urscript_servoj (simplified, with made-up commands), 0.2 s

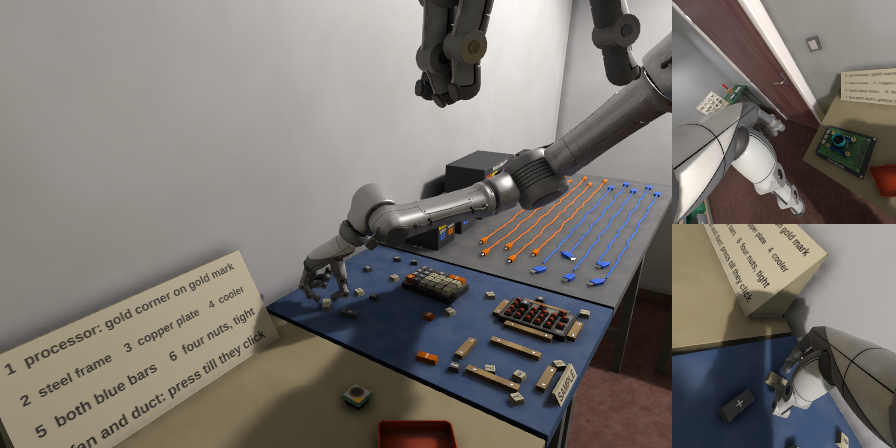R joints 14 41 -10 75 26 -52 29, 630 -581 17, 0 0 -100, 93 -36 0, 10, tips 17 32 122, 18 70 124, 7 47 80, -11 44 71. L joints 98 46 -63 85 -108 88 -121, 673 47 521, 0 0 -100, -100 0 0, 104, tips 9 10 133, 25 -112 135, 6 -113 135, -11 -113 131. Torso joints 862. Base. Camera 874 288 542, -28 -89 -36, -95 32 -4
right: servoj([0.2378, 0.7214, -0.1783, 1.3152, 0.4517, -0.9044, 0.5123])
right: rq_move(230)
right: set_thumb([0.017, 0.032, 0.122])
right: set_index([0.018, 0.070, 0.124])
right: set_middle([0.007, 0.047, 0.080])
right: set_ring([-0.011, 0.044, 0.071])
left: servoj([1.7104, 0.8022, -1.0934, 1.4883, -1.8931, 1.5365, -2.1095])
left: rq_move(0)
left: set_thumb([0.009, 0.010, 0.133])
left: set_index([0.025, -0.112, 0.135])
left: set_middle([0.006, -0.113, 0.135])
left: set_ring([-0.011, -0.113, 0.131])
set_torso([0.862])
set_base([0.000, 0.000, 0.0000])

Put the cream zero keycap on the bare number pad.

right: servoj([0.2392, 0.7071, -0.1833, 1.2847, 0.4400, -0.8743, 0.5082])
left: servoj([1.7107, 0.8027, -1.0932, 1.4901, -1.8927, 1.5373, -2.1084])
set_base([0.000, 0.000, 0.0002])
